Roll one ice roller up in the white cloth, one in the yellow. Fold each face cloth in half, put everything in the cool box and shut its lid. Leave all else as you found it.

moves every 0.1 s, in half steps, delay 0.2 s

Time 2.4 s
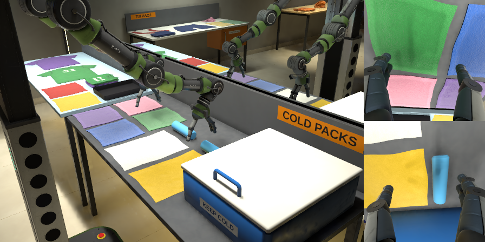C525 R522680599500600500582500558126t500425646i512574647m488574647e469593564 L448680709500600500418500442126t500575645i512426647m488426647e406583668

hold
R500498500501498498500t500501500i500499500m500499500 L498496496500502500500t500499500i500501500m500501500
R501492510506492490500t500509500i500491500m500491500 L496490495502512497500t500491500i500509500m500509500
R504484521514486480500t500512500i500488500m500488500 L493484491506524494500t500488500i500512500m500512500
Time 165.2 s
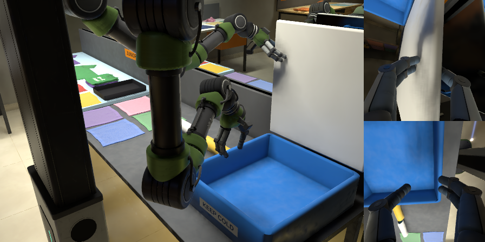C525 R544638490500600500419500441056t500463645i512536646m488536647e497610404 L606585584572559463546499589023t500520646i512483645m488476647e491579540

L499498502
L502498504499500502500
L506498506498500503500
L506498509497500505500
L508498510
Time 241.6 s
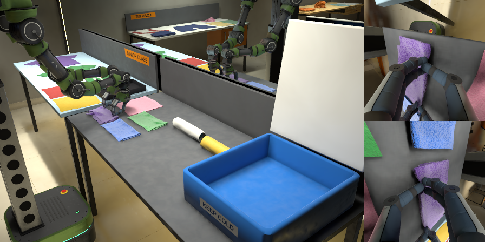C525 R392703723451579463437438453000t500490644i512503646m488506646e353641668 L370703757450578463563562546000t500502642i512498645m488499645e306638740

Lt500488493i500511494m500511494
Lt500506500i500493500m500493500
L498498499t500526504i500478502m500478502
L498496499500498500500t500532504i500471502m500471502
L500496500t500529503m500475502
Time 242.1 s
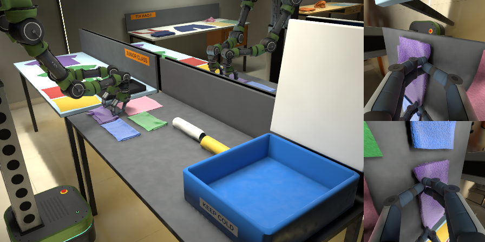C525 R392703723451579464437439453000t500490644i512503646m488506646e353641669 L370703757450579463563562546000t500504642i512496645m488496645e306638740

L500494500t500518500i500480500m500480500
L502494501t500513500
L502494501503500499500t500513501
L503490502504500498500t500512501
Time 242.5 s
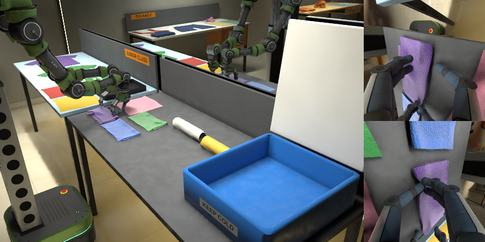C525 R392703723451579464437439453000t500490644i512503646m488506646e353641668 L370702757450579463563562547047t500531645i512467647m488467647e306638740

L505486503505500496500t500512500
R498498499 L507480504504500493500m500499500
L507474504504500493500t500508500
L503466502509500489500t500500501
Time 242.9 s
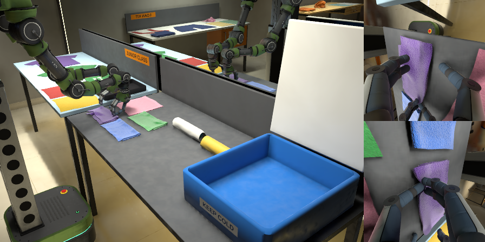C525 R392703723451579464437439453000t500490644i512503646m488506646e353641669 L371701757452580465564560548061t500541645i512462646m488463647e306638740

L498460499511498486500t500495500
L493458496515496483500t500494500
L490460494517494480500t500495500
L486466491519494481500
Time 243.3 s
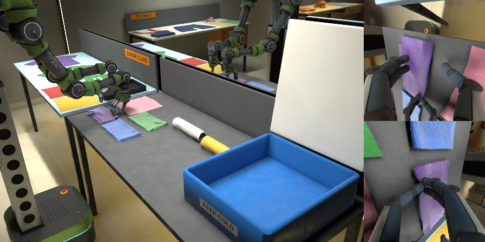C525 R392703723451579464437439453000t500490644i512503646m488506646e353641668 L372696758457584468567554551063t500542646i512462646m488463647e303640739

L485472490520494479500
L484478488521492478500
L482484487522492476500
L478488482523490474500
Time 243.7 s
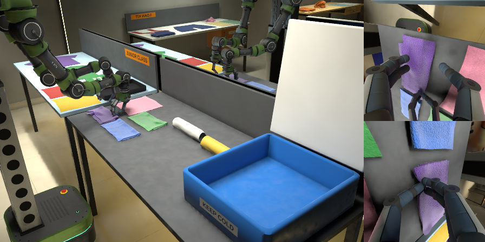C525 R392703723451579464437439453000t500490644i512503646m488506646e353641668 L371691757468592476571540558059t500539646i512462646m488463647e296644735

L473490479524488473500
L468492475525486471500
L467492474525486471500
L467494474524486473500
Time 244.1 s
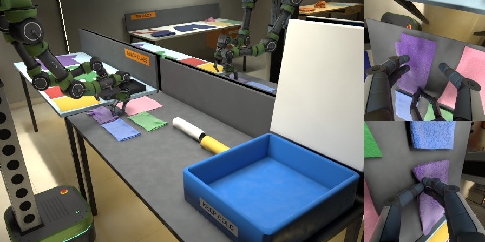C525 R392703723451579464437439453000t500490644i512503646m488506646e353641668 L368689755482598487571522567059t500539646i512462646m488463647e285649730

L467496474523486472500
L468498475519486474500
L469500478518488476500
L471500479515490476500
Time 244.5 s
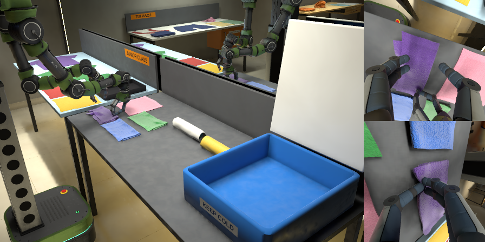C525 R392703723451579464437439453000t500490644i512503646m488506646e353641669 L363688751499600500568501574059t500539646i512462646m488463647e271652725

L471504479517490477500
L471506479514490478500
L472510480514490478500
L471512482513492480500
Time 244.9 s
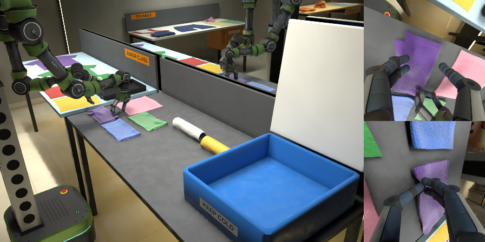C525 R392703723451579464437439453000t500490644i512503646m488506646e353641669 L359689748511599509562486577059t500539646i512462646m488463647e258652723

L471514482512492481500
L471516482511492483500
L475516484511492483500
L481512488
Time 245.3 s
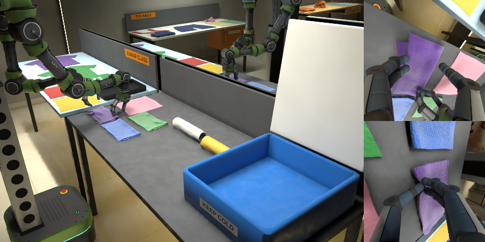C525 R392703723451579464437439453000t500490644i512503646m488506646e353641669 L355690745522596516556474579059t500539646i512462646m488463647e248652723

hold
hold
hold
hold
